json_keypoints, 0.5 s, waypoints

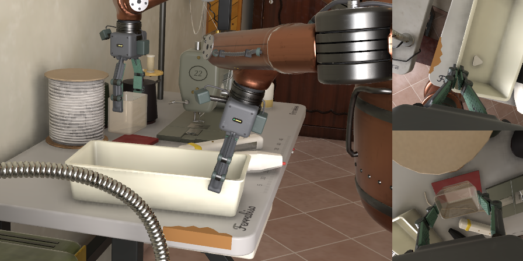R 334 -768 129, 0 0 -100, -79 -61 0, 99. L 367 -285 77, 15 -22 -96, -65 -76 7, 3. Camera 1044 731 519, -50 -82 -27, -86 51 4
{"right": {"points": [334.3, -768.7, 248.8, 381.0, -732.3, 128.6, 286.5, -804.5, 128.9]}, "left": {"points": [349.3, -258.4, 192.3, 359.2, -293.6, 77.4, 374.4, -276.0, 75.7]}}

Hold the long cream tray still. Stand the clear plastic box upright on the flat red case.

{"right": {"points": [333.4, -768.7, 241.9, 377.5, -735.0, 121.8, 288.8, -802.2, 121.9]}, "left": {"points": [348.9, -258.4, 192.4, 360.2, -292.3, 77.4, 373.3, -277.1, 76.0]}}
